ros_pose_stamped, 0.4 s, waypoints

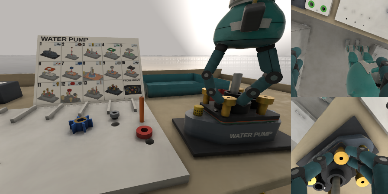R 309 -296 110, -1 0 -100, 85 52 -1, 21, tips 0 -19 145, 12 18 146, -12 20 146. L 344 276 398, 0 0 -100, 0 -100 0, 126, tips 0 75 145, 12 -74 147, -12 -74 147. Base. Head -29 18. Camera 190 -45 183, 83 -45 -31, -48 -88 0
right_pose: {position: {x: 0.3092, y: -0.2963, z: 0.1102}, orientation: {x: -0.490, y: -0.872, z: 0.002, w: 0.002}}
right_gripper: {position: 0.0212}
right_thumb: {thumb_x: 0.0000, thumb_y: -0.0192, thumb_z: 0.1449}
right_index: {index_x: 0.0115, index_y: 0.0179, index_z: 0.1458}
right_middle: {middle_x: -0.0115, middle_y: 0.0201, middle_z: 0.1460}
left_pose: {position: {x: 0.3438, y: 0.2755, z: 0.3977}, orientation: {x: 1.000, y: 0.001, z: 0.000, w: 0.000}}
left_gripper: {position: 0.1261}
left_thumb: {thumb_x: 0.0000, thumb_y: 0.0751, thumb_z: 0.1454}
left_index: {index_x: 0.0115, index_y: -0.0741, index_z: 0.1465}
left_middle: {middle_x: -0.0115, middle_y: -0.0741, middle_z: 0.1465}
base: {forward: 0.0000, left: 0.0000, turn_left: 0.000}
head: {pan: -0.499, tilt: 0.319}

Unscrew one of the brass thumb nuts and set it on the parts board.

right_pose: {position: {x: 0.3087, y: -0.2950, z: 0.1111}, orientation: {x: -0.834, y: -0.552, z: 0.003, w: 0.000}}
right_gripper: {position: 0.0198}
right_thumb: {thumb_x: 0.0000, thumb_y: -0.0192, thumb_z: 0.1448}
right_index: {index_x: 0.0115, index_y: 0.0180, index_z: 0.1457}
right_middle: {middle_x: -0.0115, middle_y: 0.0172, middle_z: 0.1450}
left_pose: {position: {x: 0.3437, y: 0.2754, z: 0.3977}, orientation: {x: 1.000, y: 0.001, z: 0.000, w: 0.000}}
base: {forward: 0.0001, left: 0.0000, turn_left: 0.000}
head: {pan: -0.496, tilt: 0.317}
